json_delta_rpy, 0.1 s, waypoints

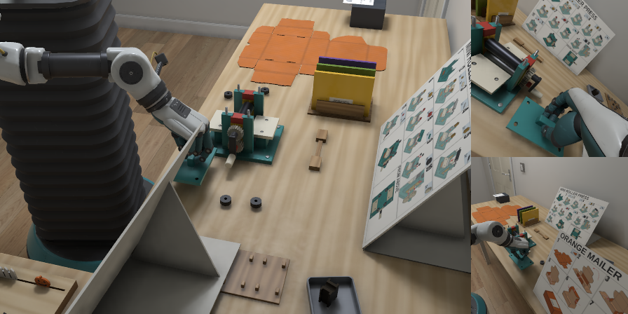R 412 -484 66, 0 0 -100, 97 -24 0, 9, tips 15 35 124, 23 58 125, 6 58 125, -10 40 62, -21 40 56. Base. Camera 522 -1340 720, -2 79 -61, 100 1 -1

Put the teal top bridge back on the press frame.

{"arm": {"position": {"x": 2.5, "y": 3.0, "z": 31.1}, "rotation": {"roll": 0.3, "pitch": 0.4, "yaw": 0.5}, "grip": 0.00, "thumb": {"thumb_x": 3.0, "thumb_y": 21.6, "thumb_z": -8.3}, "index": {"index_x": -2.4, "index_y": -13.1, "index_z": -4.8}, "middle": {"middle_x": -0.3, "middle_y": -9.8, "middle_z": -4.8}, "ring": {"ring_x": -0.1, "ring_y": 0.0, "ring_z": -1.3}, "little": {"little_x": 0.2, "little_y": 0.0, "little_z": -1.1}}, "base": {"forward": -0.3, "left": 0.9, "turn_left": 0.0}}
